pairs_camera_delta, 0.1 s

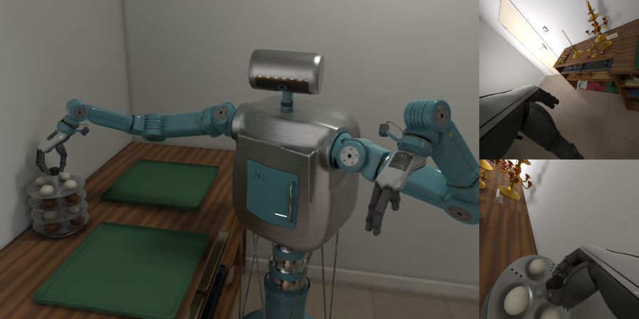R -637 35 1485, -2 92 38, -86 18 -47, 25, tips 15 25 124, 21 64 126, 4 65 126. L 297 116 889, -2 92 38, 65 -28 71, 96, tips 15 12 123, 21 -106 124, 4 -106 125. Base. Camera 841, 2 -92 -38

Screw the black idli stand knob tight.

R: position x=-1 y=+0 z=+0 rotation rx=-0.7 ry=+25.4 rz=+10.5 grip=-17 thumb thumb_x=+1 thumb_y=+14 thumb_z=-3 index index_x=-1 index_y=-10 index_z=-3 middle middle_x=+0 middle_y=-5 middle_z=-2 | L: position x=+0 y=+0 z=+0 | base forward=+0 left=+0 turn_left=+0.0
